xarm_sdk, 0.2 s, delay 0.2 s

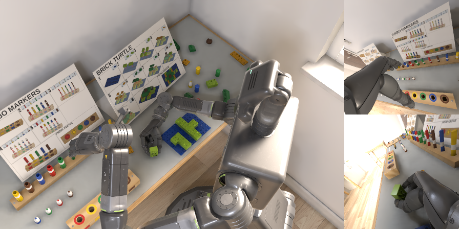R 342 -74 25, -52 72 -46, 82 57 -3, 14, tips 15 27 124, 15 68 125, 7 45 63, -10 43 56, -21 42 50. L 470 136 335, 0 0 -100, -100 0 0, 96, tips 15 12 123, 21 -106 124, 4 -106 125, -13 -107 122, -28 -104 102. Base. Camera 92 596 1455, 14 -51 -85, -95 -32 4
right.set_servo_cartesian([342.0, -74.5, 25.3, -176.1, -62.3, 121.2])
right.set_gripper_position(128)
right.move_thumb(15.3, 26.8, 124.4)
right.move_index(14.8, 67.8, 125.1)
right.move_middle(6.6, 44.9, 62.6)
right.move_ring(-9.9, 42.7, 55.9)
right.move_little(-21.4, 41.5, 50.3)
left.set_servo_cartesian([470.0, 136.4, 335.2, 179.9, 0.0, -90.0])
left.set_gripper_position(850)
left.move_thumb(15.1, 12.0, 123.1)
left.move_index(21.1, -105.7, 124.2)
left.move_middle(4.0, -106.2, 125.3)
left.move_ring(-12.5, -106.9, 121.5)
left.move_little(-28.1, -104.4, 102.2)
base.move(0.0, 0.0, 0.0)

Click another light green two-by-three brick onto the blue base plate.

right.set_servo_cartesian([340.6, -74.4, 17.7, -175.6, -62.3, 120.8])
right.set_gripper_position(0)
right.move_thumb(17.1, 46.5, 118.7)
right.move_index(17.8, 48.8, 119.4)
right.move_middle(6.7, 44.4, 62.8)
right.move_ring(-10.1, 42.9, 55.8)
right.move_little(-21.5, 41.6, 50.8)
left.set_servo_cartesian([469.3, 136.4, 335.4, 179.9, 0.0, -90.0])
base.move(-0.1, 0.0, 0.0)
